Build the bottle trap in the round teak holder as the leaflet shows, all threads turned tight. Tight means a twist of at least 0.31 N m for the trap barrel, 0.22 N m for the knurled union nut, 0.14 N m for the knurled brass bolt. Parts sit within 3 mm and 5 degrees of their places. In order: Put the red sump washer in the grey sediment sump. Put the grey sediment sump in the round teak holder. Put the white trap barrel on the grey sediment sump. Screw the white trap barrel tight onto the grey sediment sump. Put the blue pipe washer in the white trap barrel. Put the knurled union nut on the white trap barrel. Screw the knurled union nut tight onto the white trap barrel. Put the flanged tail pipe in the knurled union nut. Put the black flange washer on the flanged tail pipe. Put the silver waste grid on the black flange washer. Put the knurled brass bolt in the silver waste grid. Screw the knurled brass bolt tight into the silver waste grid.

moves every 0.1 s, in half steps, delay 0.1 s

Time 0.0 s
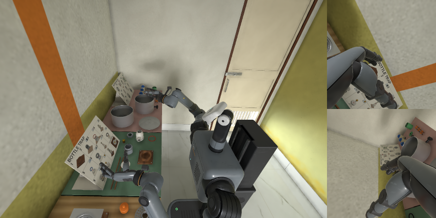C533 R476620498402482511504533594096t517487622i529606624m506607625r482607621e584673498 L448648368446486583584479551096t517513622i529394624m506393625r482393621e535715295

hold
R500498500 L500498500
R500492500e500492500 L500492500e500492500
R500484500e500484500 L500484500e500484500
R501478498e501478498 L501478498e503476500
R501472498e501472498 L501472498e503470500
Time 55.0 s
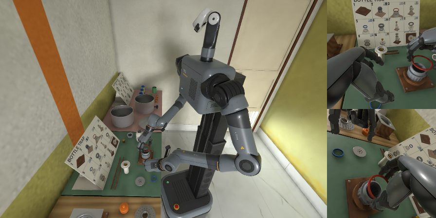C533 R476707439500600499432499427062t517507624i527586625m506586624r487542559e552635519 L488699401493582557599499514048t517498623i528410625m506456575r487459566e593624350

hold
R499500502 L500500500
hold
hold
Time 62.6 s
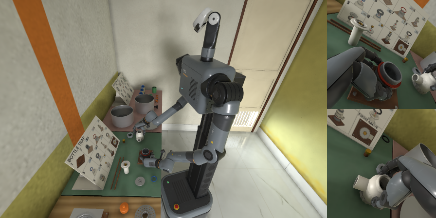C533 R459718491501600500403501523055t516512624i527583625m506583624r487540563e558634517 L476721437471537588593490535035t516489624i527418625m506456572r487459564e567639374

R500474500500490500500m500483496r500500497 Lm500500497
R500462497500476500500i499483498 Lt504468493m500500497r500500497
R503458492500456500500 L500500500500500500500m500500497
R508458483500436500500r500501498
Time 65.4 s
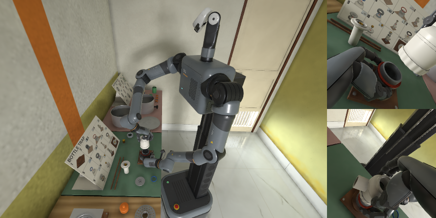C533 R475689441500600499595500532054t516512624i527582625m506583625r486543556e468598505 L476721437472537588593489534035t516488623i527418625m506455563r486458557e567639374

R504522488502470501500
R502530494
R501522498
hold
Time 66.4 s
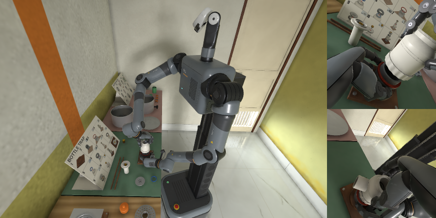C533 R476695438500600499584500554054t516512624i527582625m506583625r486543556e469602496 L476721437472537588593489534035t516488623i527418625m506455563r486458557e567639374

R502510501
R502510501 Lt506468493
R502510501
R500510500
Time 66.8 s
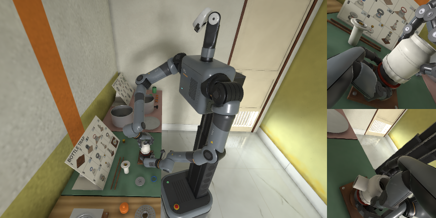C533 R476698438500600498584501554054t517511624i527582625m506582625r486543556e470603496 L476721437472537588593489534035t516488623i527418625m506455563r486458557e567639374

R500510500
R500510500
R500510500
R500508500
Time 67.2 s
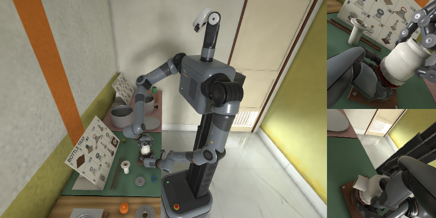C533 R476700438500600498584501554054t517511624i527582625m506582625r486543556e471604495 L476721437472537588593489534035t517488624i527418625m506455563r486458557e567639374

R500500500 L500500500
hold
R500500500
hold
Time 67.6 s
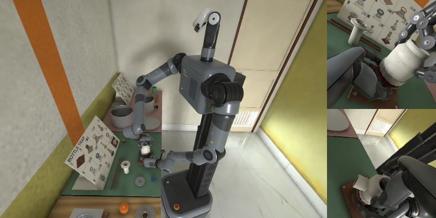C533 R476700438500600498584501554054t517512624i527582625m506582625r486543556e471604495 L476721437472537588593489534035t517488624i527418625m506455563r486458557e567639374

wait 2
R501500498498532499500
R502500501498566499500
R500500503500590500500t502530494
R500500503500604500500e516504579
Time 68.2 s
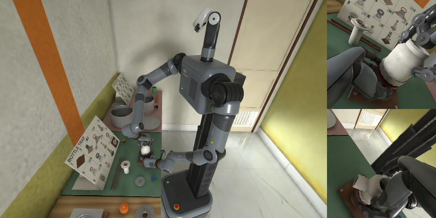C533 R476700438500600497594501533054t517511624i527582625m506582625r486543556e472605500 L476721436472537589593489534035t517488624i527418625m506455563r486458557e567639374

R502500501500608500500
R503500500498610499500
R503500500498610499500
R502502501500610500500
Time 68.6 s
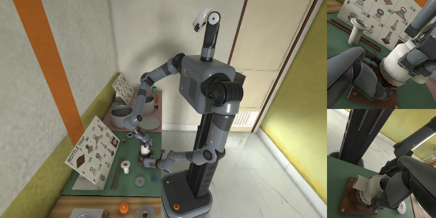C533 R476700438499600499590501455054t516511624i527582625m506582625r486543556e477606518 L476721437472537589593489534035t517488624i527418625m506455563r486458557e566639374

R503502500500602500500
R504500498497596500500e581534568
R504500498499596502500
R505500496499596502500
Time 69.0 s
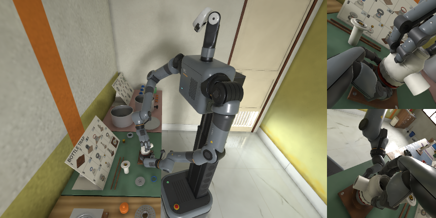C533 R476700438499600501533501406054t516511624i527582625m506582625r486543556e489609534 L476721437472537589593489534035t517488624i527418625m506455563r486458557e566639374

R505500494499598502500e666590509
R502500494499604502500e696598474
R499500494500610503500
R498500496500612503500i499485498
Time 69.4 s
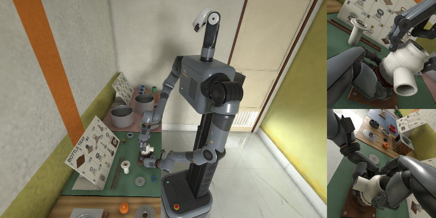C533 R476700438501600501460501408054t515511623i527582625m506582625r486543556e522627537 L476721436472537588593489534035t517488624i527418625m506455563r486458557e567639374

R498500499502612501500e665538373
R498502499503610500500e598518389
R498502499504606501500t505529494e529512422
R500502500504598501500e482514447
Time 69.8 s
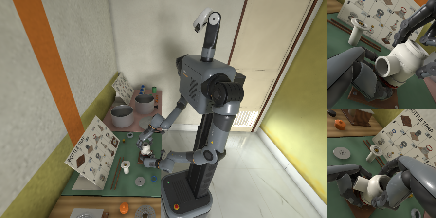C533 R476701439503600501405503468054t515511623i527582625m506582625r486543556e555636514 L476721436472537589593489534035t517488624i527418625m506455563r486458557e567639374

R500500500502574501500e469514464
R501500498502538501500
hold
hold
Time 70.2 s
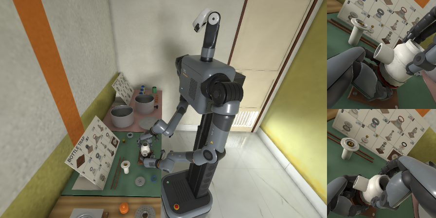C533 R476701439502600501402501521054t516511623i527582625m506582625r486543556e552638506 L476721436472537588593489534035t517488624i527418625m506455563r486458557e567639374

hold
R501500498500498497500t502516498i499492499m500492498e488500509
R501500498500494497500t500501500i500499500m500499500e482500517
R500500500500494500500t500499500i500501500m500501500e489500514
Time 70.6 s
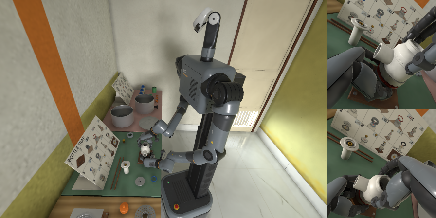C533 R476701439502600501402502521055t517511623i527582625m506583625r486543556e550638507 L476721436472537589593489534035t517488624i527418625m506455563r486458557e567639374

R502498501498490499500t500498500i500501500m500501500
R502494501498466499500i500502500m500502500
R500488503499438502500t500498500i500502500m500502500
R499484502497414500500t500491500i501507500m500508500r500499503e446474599
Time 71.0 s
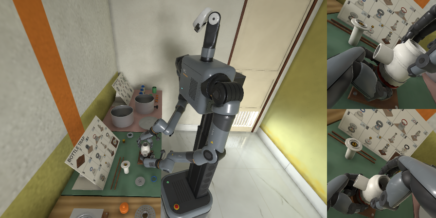C533 R476700439502600501400502508060t517509623i527585624m506585625r486543556e548638512 L476721436471537588593489535035t517488624i527418625m506455563r486458557e567639374

R498484503497400500500t500490500i501510500m500510500r500498506e413462610
R498486503497392500500t500493500i501507500m500507500r500497507e387446605
R499492502498392499500t500498500i500502500m500502500r500499506e361430586
R500496500498394499500m500499500r500500504e340414560
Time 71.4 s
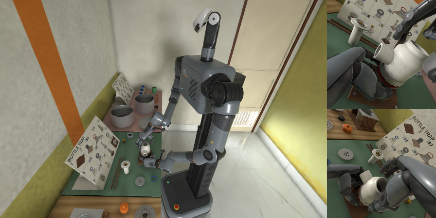C533 R476697439500600501420501440078t517500623i528594625m506594625r487541562e531630533 L476721437472537588593489534035t517488624i527418625m506455563r486458557e567639374

R497498500498396499500r500500503
R495498504497408498500
R494498505498422496500r500500501
R496498505500430497500
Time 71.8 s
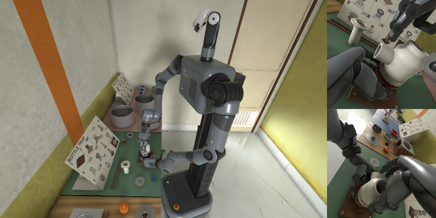C533 R476697438500600500484500401077t517500624i528593625m506593625r487540566e498611541 L476721437472537588593489535035t517488624i527418625m506455563r486458557e567639374

R495498504500436500500
R493498502500442500500e403412423
R493500502501444498500e431438426
R497500500503442500500
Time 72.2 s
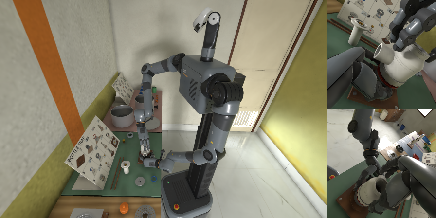C533 R476697438500600499532499405077t517500624i528593625m506593625r487540567e474591529 L476721437472537588593489534035t517488624i527418625m506455563r486458557e567639374

R501498498501424498500e488518459
R501496498501404498500
R502498497500394497500
R499500494498392499500
